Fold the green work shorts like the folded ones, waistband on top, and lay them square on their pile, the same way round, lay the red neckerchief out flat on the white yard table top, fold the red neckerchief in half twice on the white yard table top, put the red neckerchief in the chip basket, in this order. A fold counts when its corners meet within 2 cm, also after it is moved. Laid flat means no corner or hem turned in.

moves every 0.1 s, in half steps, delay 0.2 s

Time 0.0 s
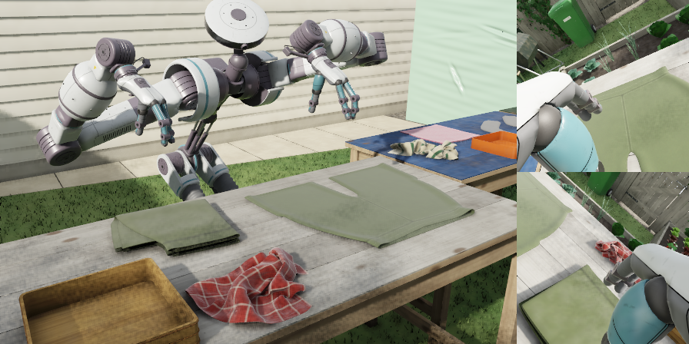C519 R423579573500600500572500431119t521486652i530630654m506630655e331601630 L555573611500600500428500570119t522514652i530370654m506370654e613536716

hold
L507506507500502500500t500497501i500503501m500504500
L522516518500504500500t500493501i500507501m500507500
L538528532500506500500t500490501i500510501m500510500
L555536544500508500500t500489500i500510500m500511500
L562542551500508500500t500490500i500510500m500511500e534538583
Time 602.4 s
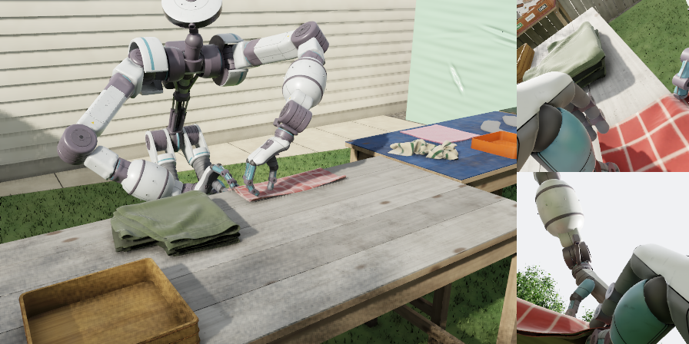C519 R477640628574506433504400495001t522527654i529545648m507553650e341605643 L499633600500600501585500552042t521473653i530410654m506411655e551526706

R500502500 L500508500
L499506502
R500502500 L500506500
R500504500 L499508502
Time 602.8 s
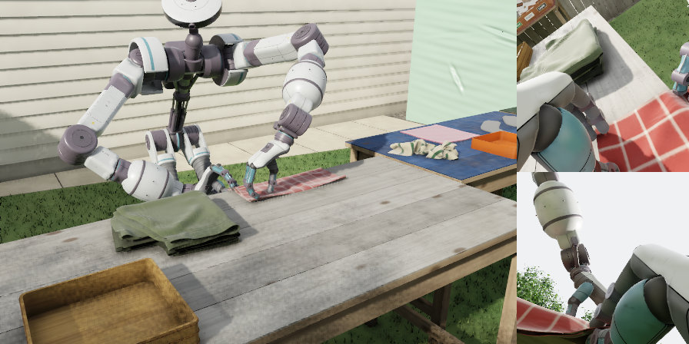C519 R477640628574506433504400496001t522528654i529546648m507554651e341605643 L500635600500600501585500552042t521473653i530410654m506411655e551528706

L500508500
L500506500
L500506500
hold
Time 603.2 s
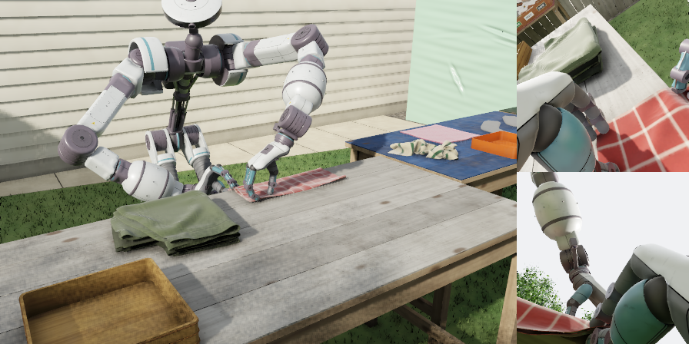C519 R477640628574505432503400496001t522529654i529547649m507554651e341606643 L500637600500600500585500552042t521473653i530410654m506411655e551529706

hold
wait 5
L500502500
L499508502498500503500
L499512502497500505500
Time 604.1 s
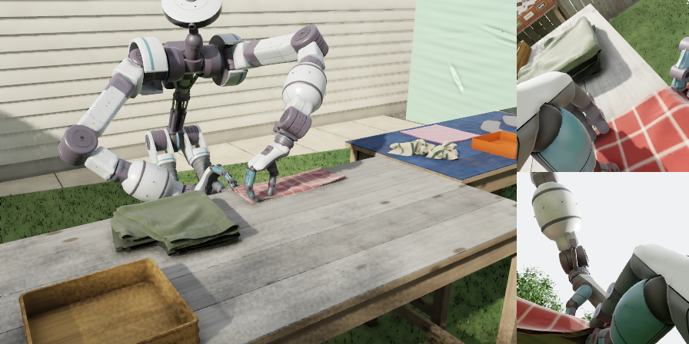C519 R477640628574505432503400496001t522529654i529547649m507554651e341606643 L499638600500600500585500552042t521473653i530410654m506411655e551529706

L500514503497500505500
L499516502498500503500
L499514502
R501502498 L499510502
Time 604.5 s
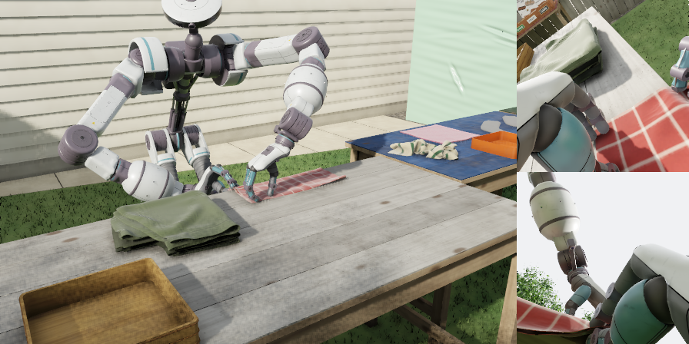C519 R477640628574505432504400496001t522529654i529547649m507554651e341606643 L499638600498600499585502552043t521474653i530411654m506411655e552531706

Ri499490495
hold
Lt502498500
hold
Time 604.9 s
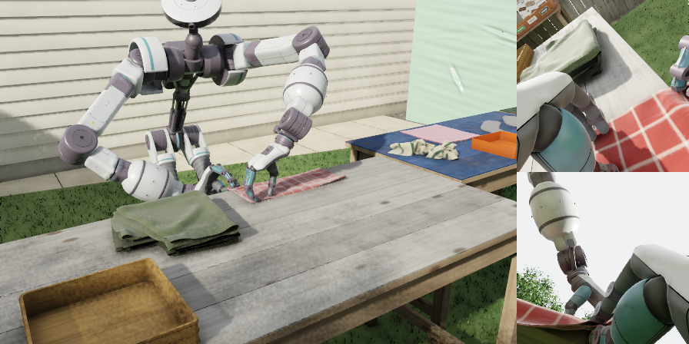C519 R477640628574505433504400496000t520535653i529552651m507555652e341606643 L499638600498600498585502552043t520474653i530411654m506411655e552531707

hold
Lt502498501
hold
hold
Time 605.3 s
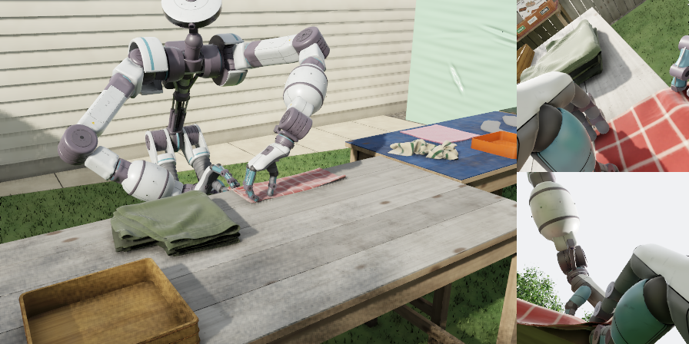C519 R477640628574505432504400496000t520535653i530551651m507555652e341606643 L499638600498600498585503552043t521474653i530411654m506411655e553531707

Lt502498500
hold
Lt503497500
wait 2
L499510502502500501500t503498499
L497510500504498498500
L498510499505498496500t503498499
L498510499505500496500
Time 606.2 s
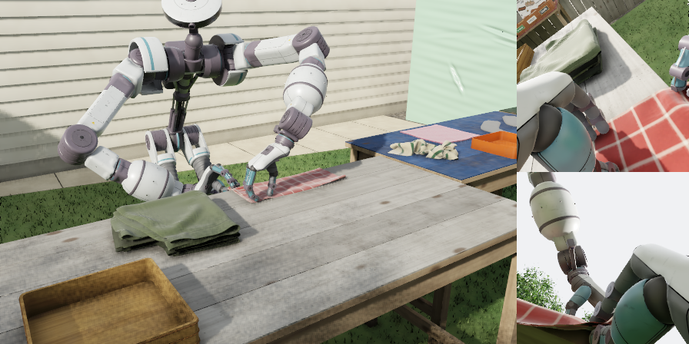C519 R477640628574505432504400496000t520536653i530551651m507555652e341606643 L499638600499600499585502552041t521473653i530411654m506411655e552531706

hold
hold
Lt498501501
Lt498502501
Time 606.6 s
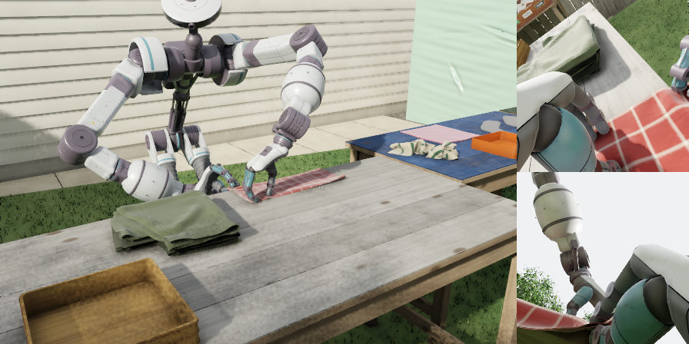C519 R477640628574505433504400496000t520535653i530551651m507555652e341606643 L499638600501600501585499552040t524472653i530411654m506412654e550529705

Lt498502501i500500501m500499501
Lt498502500
Lt498502500m501498501
hold
Li500499500
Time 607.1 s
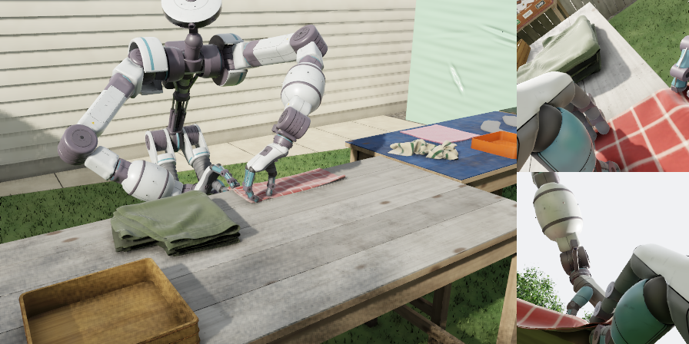C519 R477640628574505433504400496000t520535653i530551651m507555652e341605643 L499638600501600501585499553041t522473654i530411655m506411654e550529705

L500510500501500498500
Lt501500500
Lm499498500
L503510502500500500500t500496500i500504500m499503500
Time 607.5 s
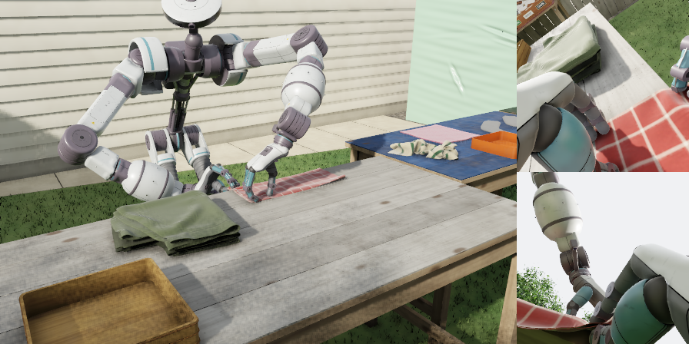C519 R477640628574505432504400496000t520535653i530551651m507555652e341605643 L499638600501600501585499553042t521474653i530412655m506411654e550529705

L505510503499500502500t500494500i500505500m499505500
L507510505
L508510503t500495500i500506500m500505500
L506510502t500495500i500505500m500505500
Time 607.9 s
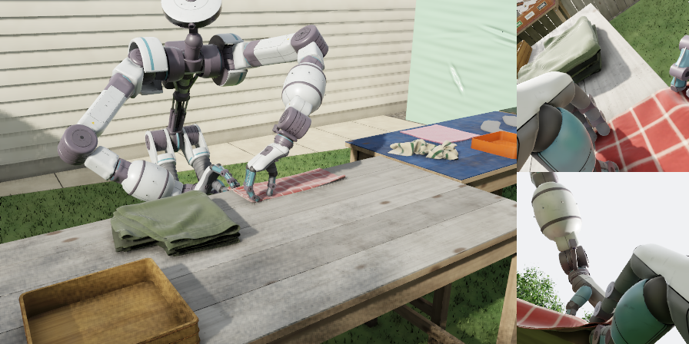C519 R477640628574505433504400496000t520535653i530551651m507555652e341605643 L499638600500600500585500553036t521471653i530415655m505414654e551530706

L506510502t500495500i500506500m500505500
L507510505t500495500i500506500m500505500
L508508503t500495500i500506500m500505500
L508508503t500495500i500506500m500505500
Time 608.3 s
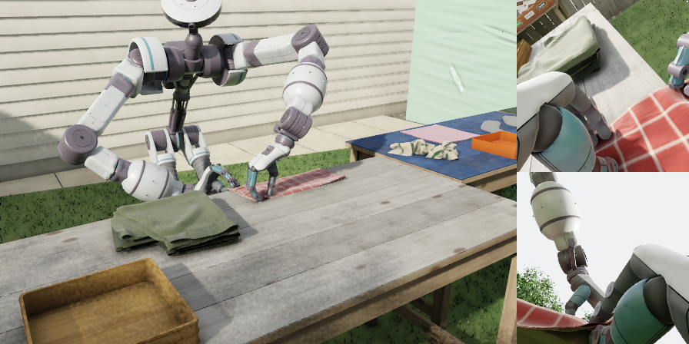C519 R477640628574505433504400496000t520535653i530551651m507555652e341605643 L500638601500600500585500553025t521466653i530421655m505420654e552529706

L508510503t500495500i500507500m500505500
L508510503t500494500i500507500m500505500
L508510503t500494500i500507500m500505500
L508510503t500494500i500508499m500505500
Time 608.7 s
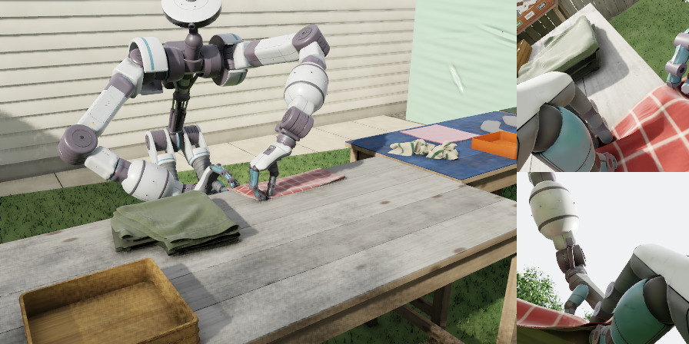C519 R477640628574505433504400496000t520535653i530551651m507555652e341605643 L501638602500600500585500553014t521461654i530427655m505426655e553529707

L508508503t500493499i500508499m500505500
L506508502t500493500i500507499m500505500
Lt500494500i500506499m500506500
L502510501t500499500i500503499m500506500
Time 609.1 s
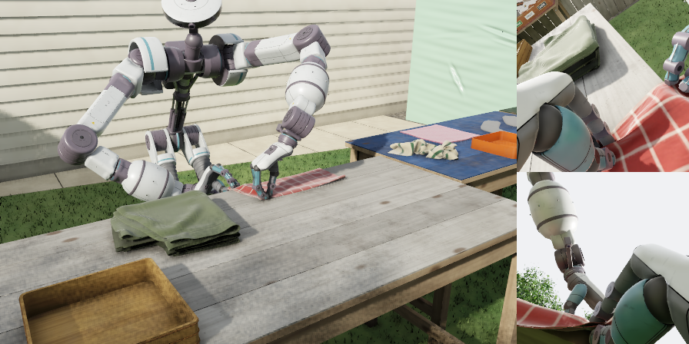C519 R477640628574505433504400496000t520536653i530551651m507555652e341605643 L503638602500600500585500553002t522455654i530434656m505432655e553529708

Lt500495498i500506498m500501499
L503510500t501484495i499513495m501505497
Lt502472490i499520492m501507495
Lt504465486i498525489m501510495
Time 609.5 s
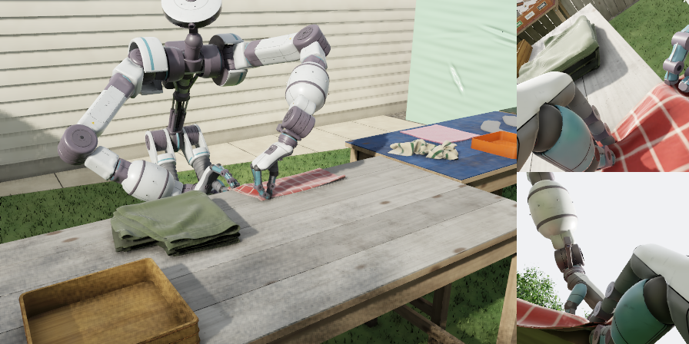C519 R477640628574505433504400496000t520535653i530551651m507555652e341605643 L503638602500600500585500553000t522455654i530435656m505436655e553529708

L500508500
Li493522490
Lt504467486i496524489
hold
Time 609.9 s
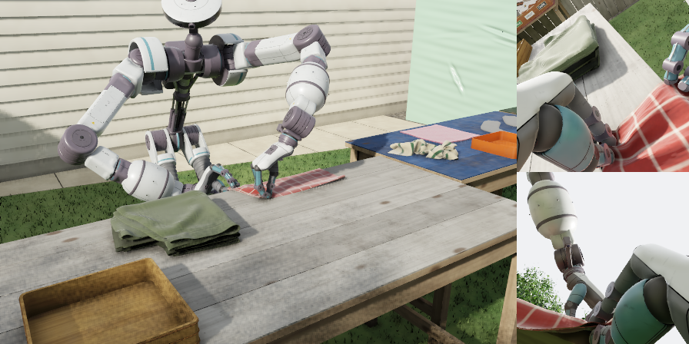C519 R477640628574505433504400496000t520536653i530551651m507555652e341605643 L503638603500600500585500553000t521452654i531436655m506438653e554529708

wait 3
R502500501495498504500 L503502500
R504492505489498509500 L506494502499502502500
R509486509483500517500 L508488503
R512482511479500519500t504527491i499491496m500496498e495472487 L508486506
R518478513475498521500t503520494i499496498m500498499 L510486507
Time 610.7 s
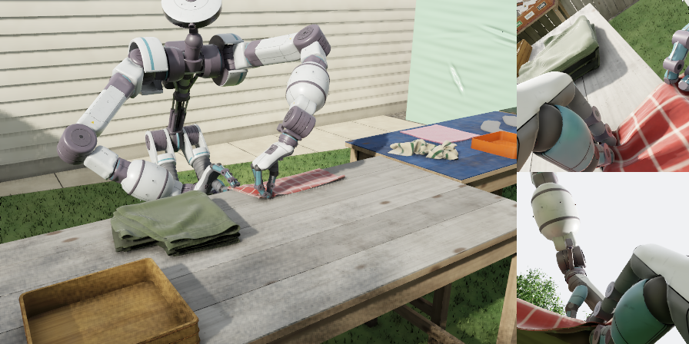C519 R477639629574505433506400500000t520536653i530551651m507555652e340604643 L503638603500600500585500552000t521452654i532436655m505438654e554529708

R521478515474498523500t503515496i500499499m499500500 L511488508
R526478516475498524500 L514490508
R527478517475498524500t503518495i500496498m500499499 L514490508
R528476515475498524500t504521494i499494497m501498499 L516490509
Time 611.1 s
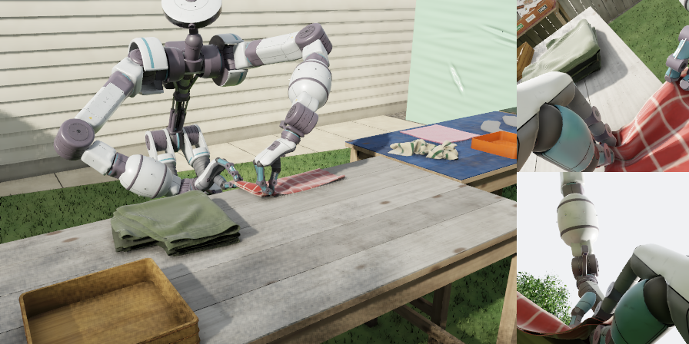C519 R481634631573505432521404516000t520536653i529552651m506555652e340599640 L505635604499600500585501552000t521452654i532436655m505438654e556528710

R526478516477500523500t504522494i499493497m501497499e503470485 L516488509
R526476516477500523500t504525492i500491495m501496498 L516488509
R526476516475498524500t505527491i500489495 L516486509
R526476516475498524500t505527491i501487494m500495497 L516486509
